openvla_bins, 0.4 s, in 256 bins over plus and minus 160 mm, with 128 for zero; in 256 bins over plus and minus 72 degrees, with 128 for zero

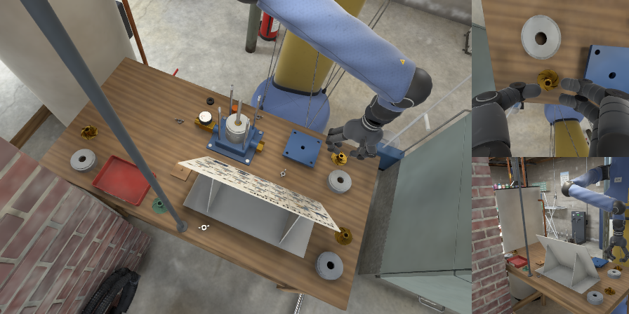R 375 -18 947, -6 44 90, -92 -37 12, 31, tips 0 -27 159, 15 26 160, -15 26 160. Base. Camera 900, 6 -41 -91

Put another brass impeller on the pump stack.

130 127 133 130 129 129 51 128 128 128 128 128 128 128 128 128 128 128 128
